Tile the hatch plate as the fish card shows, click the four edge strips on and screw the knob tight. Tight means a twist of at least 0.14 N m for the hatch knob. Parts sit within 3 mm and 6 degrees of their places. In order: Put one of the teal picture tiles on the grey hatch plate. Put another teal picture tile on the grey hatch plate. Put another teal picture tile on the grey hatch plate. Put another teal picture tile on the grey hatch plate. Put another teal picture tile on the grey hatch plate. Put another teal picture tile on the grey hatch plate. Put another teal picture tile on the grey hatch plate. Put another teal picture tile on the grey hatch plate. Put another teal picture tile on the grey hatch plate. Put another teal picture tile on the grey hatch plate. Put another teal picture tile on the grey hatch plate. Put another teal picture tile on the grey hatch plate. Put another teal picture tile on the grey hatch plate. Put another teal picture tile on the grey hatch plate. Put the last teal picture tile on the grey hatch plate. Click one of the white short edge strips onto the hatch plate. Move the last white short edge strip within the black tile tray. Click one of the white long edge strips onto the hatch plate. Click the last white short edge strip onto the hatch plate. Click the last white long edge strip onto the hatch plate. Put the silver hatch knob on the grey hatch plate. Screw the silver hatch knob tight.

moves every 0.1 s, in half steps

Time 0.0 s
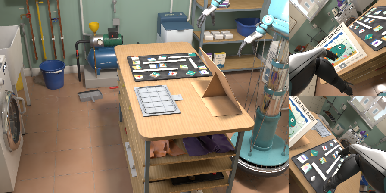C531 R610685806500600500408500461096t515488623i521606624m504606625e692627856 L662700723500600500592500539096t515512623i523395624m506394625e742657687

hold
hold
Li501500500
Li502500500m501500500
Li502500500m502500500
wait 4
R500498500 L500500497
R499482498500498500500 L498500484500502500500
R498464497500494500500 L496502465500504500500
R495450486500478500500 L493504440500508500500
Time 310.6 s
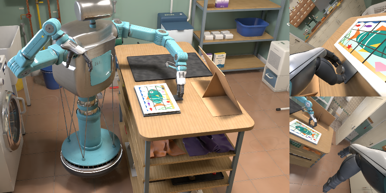C531 R421672603500600500598500480096t515488623i521606624m504606625e349675609 L556753684500600501484499599036t515479624i524428626m507428625e529696774

L499500498500418500500
L502500499500416500500
L502498499500412500500
L502500499500402500500
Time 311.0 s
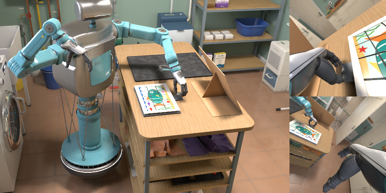C531 R422672603500600500598500480096t515488623i521606624m504606625e349675609 L555753684499600501431499572035t515479624i524428626m507428625e529695773

L502500499499396498500e494508439
L502500499499394498500
L501498502500394500500
L501500502501392502500
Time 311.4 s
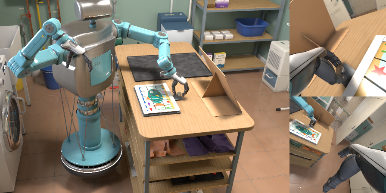C531 R421672603500600500598500480096t515488623i521606624m504606625e349675609 L556753684500600499400500506035t515479624i524428626m507428625e527698759

L500502500503392500500e467508397
L497502500503394500500
L497500500503402500500
L497500502501416502500
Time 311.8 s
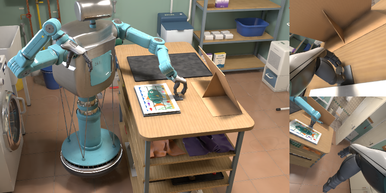C531 R422672603500600500598500480096t515488623i521606624m504606625e349675609 L556753684500600499422499437035t515479624i524428626m507428625e519699739

L497500502501442502500
L498502501502472499500
hold
L500500500
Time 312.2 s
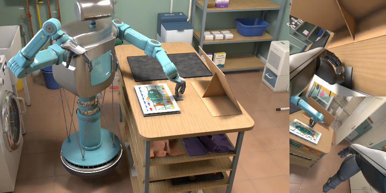C531 R422672603500600500598500480096t515488623i521606624m504606625e349675609 L556753684500600500442500418035t515479624i524428626m507428625e514699731

hold
Lt500497500i500503500m500503500
L500500500500498500500t500492500i500505500m500508500
L500500500500494500500t500490500i500505500m500510500
L500500500500492500500t500496500i500506500m500505500
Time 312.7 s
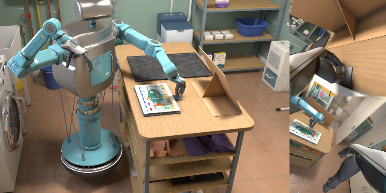C531 R422672603500600500598500480096t515488623i521606624m504606625e349675609 L556753684500600500443500418025t515473625i524433626m507434626e513699730

L500500500500494500500t500502500i500506500m499500500
L500502500500500500500t500496499i500501500m499503499
L499502498500508500500t501489498i500502499m499505498
L499500498500534500500t501488497m500506498
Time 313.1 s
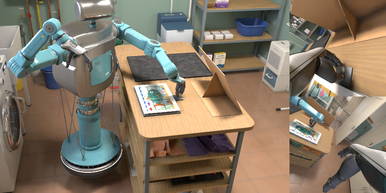C531 R422672603500600500598500480096t515488623i521606624m504606625e349675609 L556753684500600500444500417023t515473625i524435626m506434626e513699730

L500500500500562500500i499503499e542500566
L501500502498584501500t500491498i499504499
L503500500498598501500t500490497i499505498m500507497
L502502499500604500500t500488497
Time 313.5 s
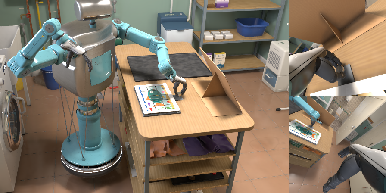C531 R421672603500600500598500480096t515488623i521606624m504606625e349675609 L556753684500600499409500459022t516472624i524435625m506435625e522699746

L500500500500606500500t500486496m500507497e535486599
L500500500500606500500m500507498
L502500499500606500500
L502500499500606500500i499505499e512488579
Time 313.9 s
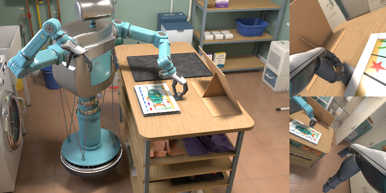C531 R421672603500600500598500481096t515488623i521606624m504606625e349675609 L555753684500600500406500533022t515472624i524436625m506435625e528697765

L502500499498604501500
L502500499498598501500
L502500499498590501500e502482526
L502500499498584501500
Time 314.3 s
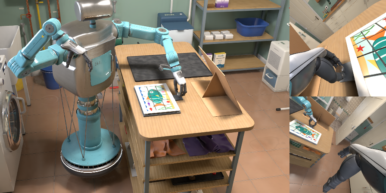C531 R422672603500600500598500481096t515488623i521606624m504606625e349675609 L555753684500600501450499587022t515472624i523436625m506435625e529694775

L503500498498580501500
L503500498499578498500
L503500498499582498500
L503500498500588500500
